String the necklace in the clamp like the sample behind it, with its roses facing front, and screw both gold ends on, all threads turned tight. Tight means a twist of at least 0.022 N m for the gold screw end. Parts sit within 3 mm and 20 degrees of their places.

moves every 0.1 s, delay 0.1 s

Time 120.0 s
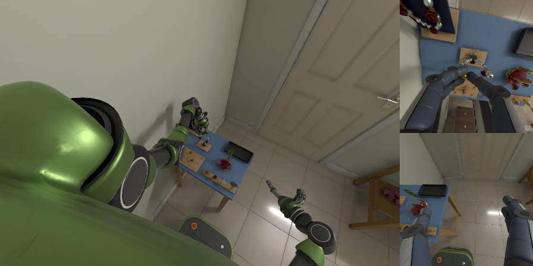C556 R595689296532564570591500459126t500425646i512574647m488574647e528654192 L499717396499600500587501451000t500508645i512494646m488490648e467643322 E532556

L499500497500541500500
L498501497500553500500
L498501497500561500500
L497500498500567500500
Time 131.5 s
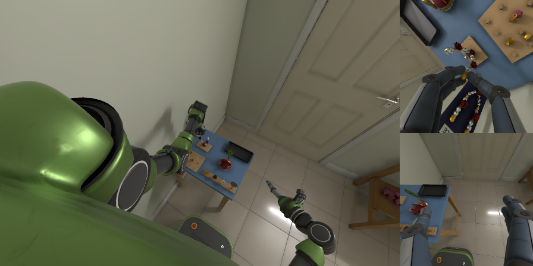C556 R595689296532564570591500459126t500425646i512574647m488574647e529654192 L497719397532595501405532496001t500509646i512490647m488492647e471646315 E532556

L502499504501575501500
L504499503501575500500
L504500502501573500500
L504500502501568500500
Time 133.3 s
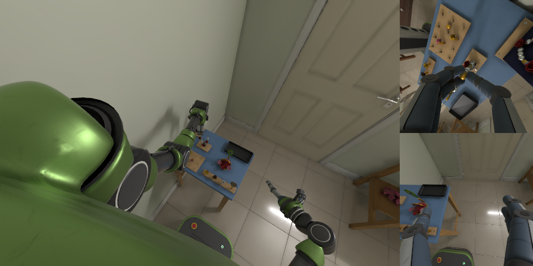C556 R594689296532564570591500459126t500425646i512574647m488574647e528654192 L498719398496595469512531594004t500510645i512488646m488490646e472644318 E532556

L500499499i500496500m500495500
Lt500502500i500498500m500498500
hold
Lm500501500
hold
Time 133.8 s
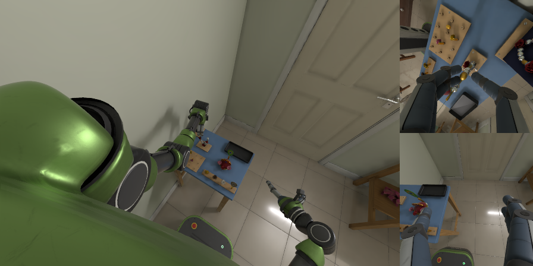C556 R595689296532564570591500459126t500425646i512574647m488574647e528654192 L499719398496595469512531594018t500518645i512483647m488483646e472644318 E532556

L499499499500496500500
L499499499500487500500
L497499499500475500500
L497499498500463500500
L496499498500451500500
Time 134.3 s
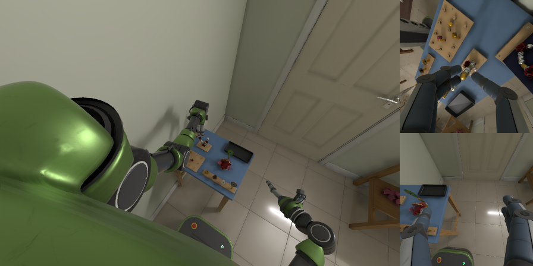C556 R595689296532564570591500459126t500425646i512574647m488574647e528654192 L498719398500595469501531595018t500518645i512483647m488483646e472644318 E532556

L495499497500440500500
L495499497500433501500
L495499496500428501500
L496499495500427501500
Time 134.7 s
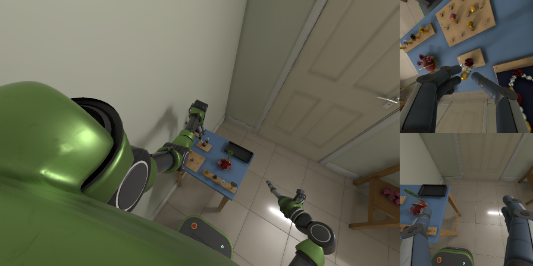C556 R595689296532564570591500459126t500425646i512574647m488574647e528654192 L497719397518595474446532578017t500518645i512483647m488483646e471645317 E532556

L497499495500426501500
L498499495500426501500
L499499495500426501500
L500499494500426501500
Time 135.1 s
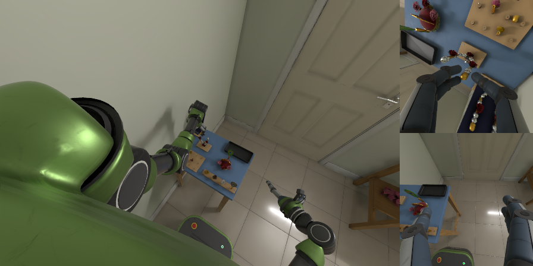C556 R595689296532564570591500459126t500425646i512574647m488574647e528654192 L497719397531595496406532513017t500518645i512483647m488483646e471646315 E532556

L501499494500426501500
L502499495500426501500
L503499495500426500500
L503499496499426500500
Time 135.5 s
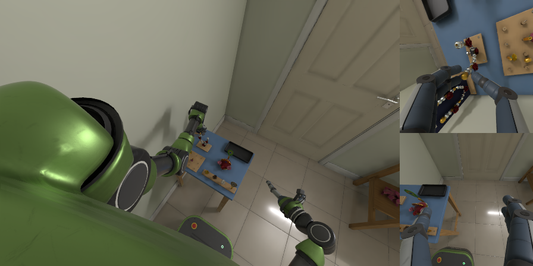C556 R595689296532564570591500459126t500425646i512574647m488574647e528654192 L498719396524595521427532439017t500518645i512483647m488483646e471647314 E532556

L504499496499426500500
L504499498499426500500
L504499498499426500500
L504499500500426500500
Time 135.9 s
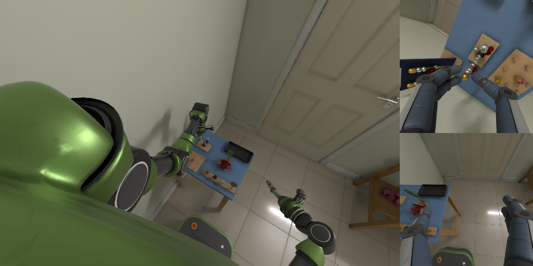C556 R595689296532564570591500459126t500425646i512574647m488574647e528654192 L499719396501595532496532405017t500518645i512483647m488483646e471647314 E532556

L504499500500426500500
L503499501500426499500
L503499502500425499500
L502499503500425499500
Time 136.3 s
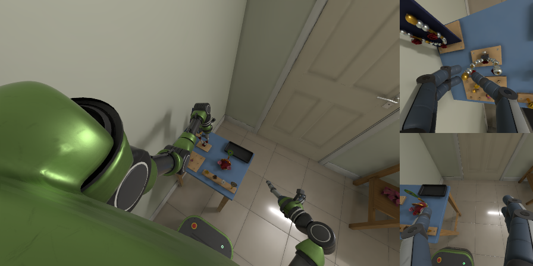C556 R595689296532564570591500459126t500425646i512574647m488574647e528654192 L499719396477595522568532434017t500518645i512483647m488483646e472646315 E532556

L501499503500426499500
L501499503500426499500
L499499503501426499500
L499499503501430499500
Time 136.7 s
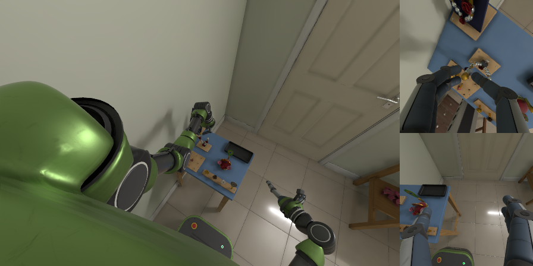C556 R595689296532564570591500459126t500425646i512574647m488574647e528654192 L499719397468595498595532506017t500518645i512483647m488483646e472645316 E532556

L498499503501436500500
L499499502501446500500
L499499502501457500500
L499499501501470499500
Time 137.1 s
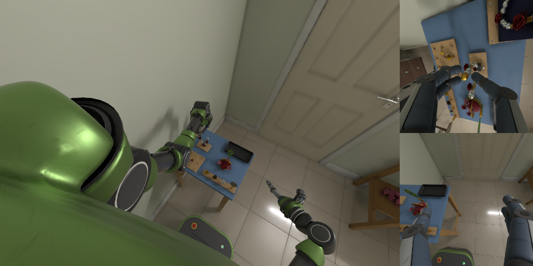C556 R595689296532564570591500459126t500425646i512574647m488574647e528654192 L499719398478595477566532568017t500518645i512483647m488483646e472644317 E532556

hold
hold
hold
hold
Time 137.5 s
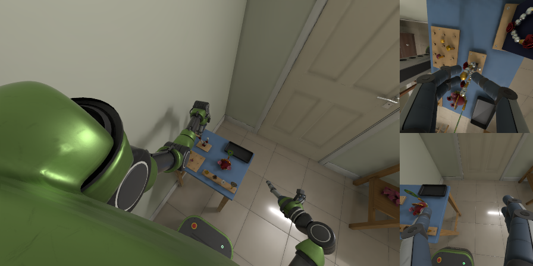C556 R595689296532564570591500459126t500425646i512574647m488574647e528654192 L499719398485595473546530583017t500518645i512483647m488483646e472644317 E532556

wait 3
Lt500496500i500505500m500504500
hold
Lt500496500i500505500m500504500
Lt500496500i500505500m500504500
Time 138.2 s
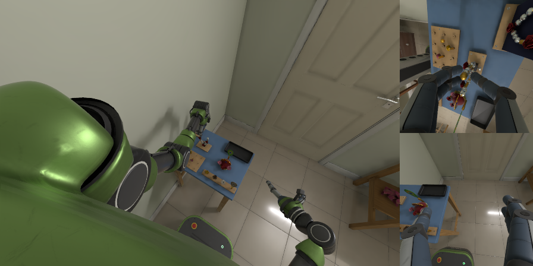C556 R595689296532564570591500459126t500425646i512574647m488574647e528654192 L499719398485595473546531583012t500515645i512486647m488486646e472644317 E532556

Lt500496500i500505500m500504500
Lt500496500i500505500m500502500
Lt500496500i500506500m500499500
Lt500499500i500501500m500501500
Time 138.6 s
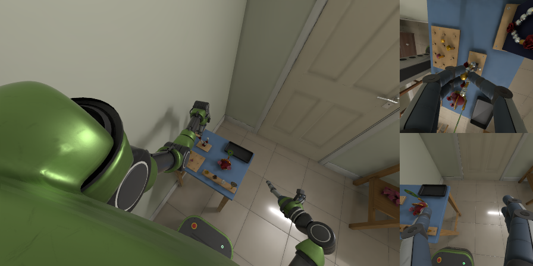C556 R595689296532564570591500459126t500425646i512574647m488574647e528654192 L499719398485595473546531583005t500511645i512491647m488488647e472644317 E532556

Lt500497498i500503498m500505498
Li500502498
Lt500497498i500503498m500506498
Lt500497499i500503499
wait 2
L500499499500504500500
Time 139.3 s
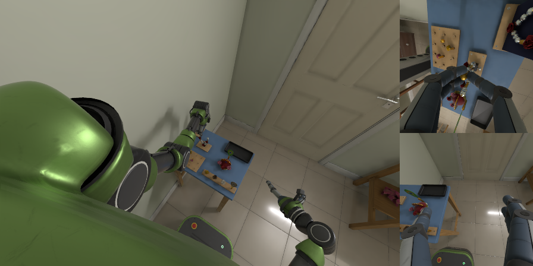C556 R595689296532564570591500459126t500425646i512574647m488574647e528654192 L499719398485595473546531583002t500510645i512493646m488489646e472644317 E532556

L501499499500512500500
L502499498500525500500
L502499497500537500500
L503499496500549500500
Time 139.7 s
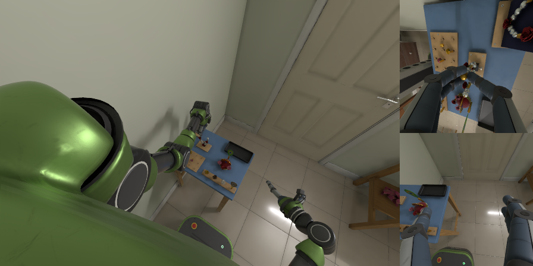C556 R595689296532564570591500459126t500425646i512574647m488574647e528654192 L499719398481595476559531575002t500510645i512493647m488490646e472644317 E532556

L503499495500560500500
L502499494500568500500
L501499494500572500500t500496499m500503499
L500499494499573499500t500495498i500503499
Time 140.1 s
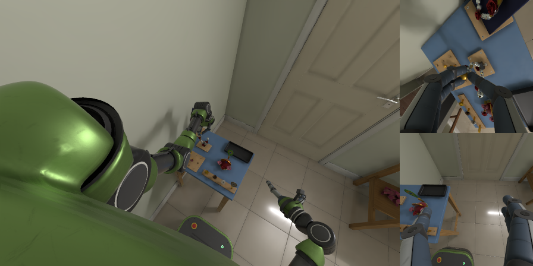C556 R594689296532564570591500459126t500425646i512574647m488574647e528654192 L499719397469595493592532522002t500511645i512493646m488490646e472645316 E532556

L500499494499574499500t500494498m500503499
L498500494499574499500
L497500494499574499500m500504499
L496499495499574500500
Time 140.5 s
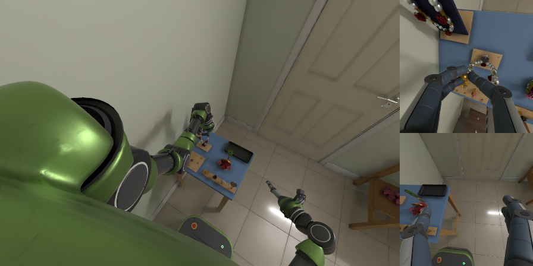C556 R594689296532564570591500459126t500425646i512574647m488574647e528654192 L499719396474595518578531446001t500510645i512493647m488490646e472646315 E532556

L495499496499574500500
L495500497499574500500
L494500498499574500500
L494500499499574500500
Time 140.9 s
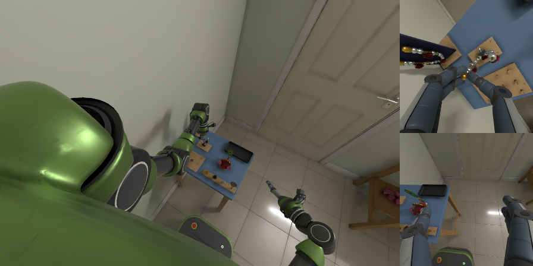C556 R594689296532564570591500459126t500425646i512574647m488574647e528654192 L498719395496595531512531406001t500510645i512493647m488491647e471646314 E532556

L494500500499574500500
L495500501499574500500
L495500502500574500500
L496499503500574500500
